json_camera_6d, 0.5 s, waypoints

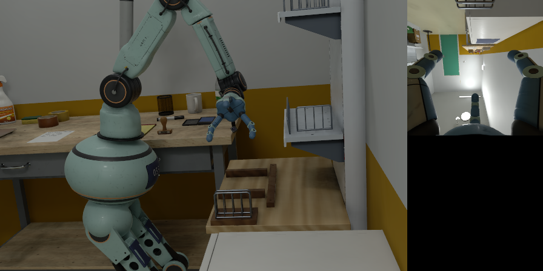R 75 -27 1470, -9 57 -82, 78 -47 -41, 129, tips 0 -73 146, 62 37 147, -63 36 146. Base. Camera 1337, -9 -97 -23
{"arm": {"position": [0.075, -0.027, 1.470], "rotation": [0.619, 0.675, 0.401, 0.780, -0.470, -0.414], "gripper": 0.129, "thumb": [0.000, -0.073, 0.146], "index": [0.062, 0.037, 0.147], "middle": [-0.063, 0.036, 0.146]}, "base": [0.000, 0.000, 0.000]}

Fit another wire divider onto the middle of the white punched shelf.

{"arm": {"position": [0.083, 0.090, 1.456], "rotation": [0.617, 0.638, 0.460, 0.780, -0.424, -0.460], "gripper": 0.130, "thumb": [0.000, -0.073, 0.146], "index": [0.063, 0.037, 0.146], "middle": [-0.064, 0.037, 0.146]}, "base": [-0.001, 0.000, 0.000]}
